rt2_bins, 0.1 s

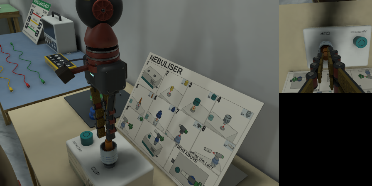R 404 -127 199, 0 0 -100, 0 100 0, 9. Camera 198 -529 550, 52 70 -49, 81 -59 1

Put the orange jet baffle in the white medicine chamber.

0 128 128 124 128 128 128 255
